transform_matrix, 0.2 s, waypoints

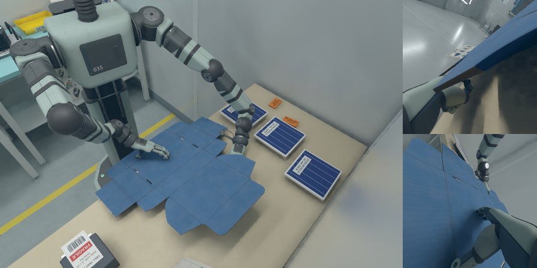R 359 22 796, 29 5 -95, 62 75 23, 81, tips 13 -31 89, 18 110 90, 3 112 90, -11 111 87. L 594 248 801, 35 -40 -85, -55 65 -53, 0, tips 28 -66 79, 24 -92 102, 4 -34 54, -9 -32 49. Base. Camera 991 -182 1710, -53 37 -76, 56 83 2
right matrix: -0.731 0.616 0.294 0.359 0.656 0.752 0.055 0.022 -0.188 0.233 -0.954 0.796; gripper: 0.081; thumb: 0.013 -0.031 0.089; index: 0.018 0.110 0.090; middle: 0.003 0.112 0.090; ring: -0.011 0.111 0.087
left matrix: -0.759 -0.551 0.348 0.594 -0.651 0.647 -0.397 0.248 -0.007 -0.527 -0.850 0.801; gripper: 0.000; thumb: 0.028 -0.066 0.079; index: 0.024 -0.092 0.102; middle: 0.004 -0.034 0.054; ring: -0.009 -0.032 0.049
base: 0.000 0.000 0.000

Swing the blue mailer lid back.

right matrix: -0.688 0.702 0.186 0.355 0.718 0.696 0.030 0.026 -0.108 0.154 -0.982 0.793; thumb: 0.014 -0.031 0.089; middle: 0.003 0.111 0.091; ring: -0.011 0.112 0.088
left matrix: -0.759 -0.546 0.356 0.591 -0.651 0.643 -0.403 0.245 -0.008 -0.538 -0.843 0.808; index: 0.024 -0.092 0.103
